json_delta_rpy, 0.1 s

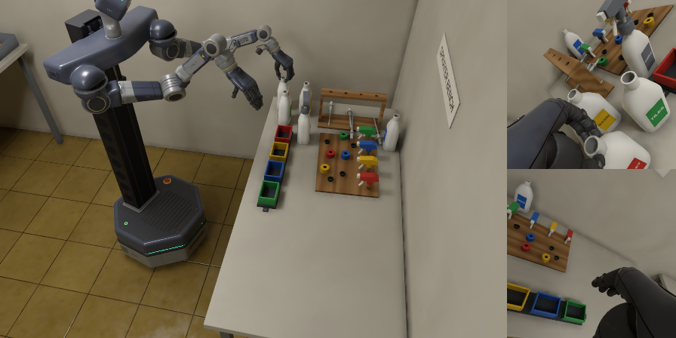R 575 86 383, 0 0 -100, 100 0 0, 96, tips 15 -12 123, 21 106 124, 4 106 125, -13 107 122, -28 104 102. L 490 570 176, 0 0 -100, -100 0 0, 20, tips 15 -30 124, 24 -65 126, 6 -65 125, -10 -40 61, -21 -40 55. Base. Camera 1277 -1037 1331, -37 60 -71, 87 50 -3

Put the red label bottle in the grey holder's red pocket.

{"left": {"position": {"x": -0.3, "y": -0.1, "z": 1.5}, "grip": 0.05, "ring": {"ring_x": 0.1, "ring_y": 0.0, "ring_z": -1.3}}}
